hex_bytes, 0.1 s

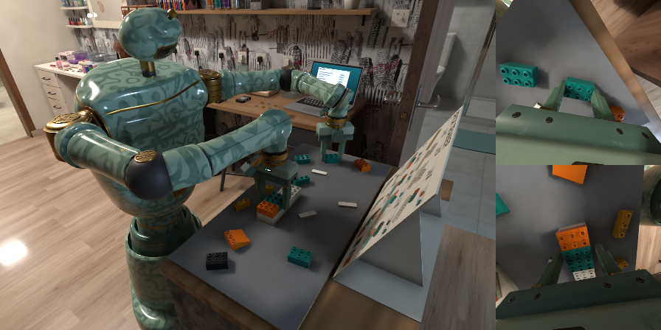R 46 489 634, 0 100 0, -81 0 58, 62. L 263 517 898, -1 100 0, 100 1 2, 47. Base. Camera 544, -2 51 86, 100 5 0

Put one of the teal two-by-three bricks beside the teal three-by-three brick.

8B17F878280180188870D8037FE7FB800800800E46800800800
